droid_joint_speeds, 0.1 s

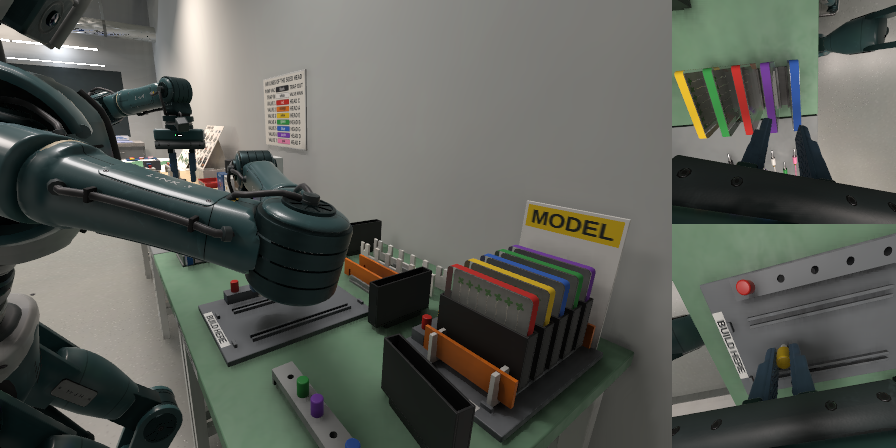R joints 71 42 -78 125 -102 98 -10, 348 -132 75, -1 0 -100, 100 0 -1, 14. L joints 124 71 -103 134 -69 97 -45, 304 260 221, 0 0 -100, -95 31 1, 30. Torso joints 349. Base. Camera 149 -684 358, 53 80 -28, 84 -55 1

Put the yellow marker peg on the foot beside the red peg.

[0.06, -0.70, -0.08, -0.44, -0.07, 0.06, 0.25, 1.00, 0.00, 0.00, 0.00, 0.00, 0.00, 0.00, 0.00, 0.73, 0.000, 0.000, 0.000, 0.00]
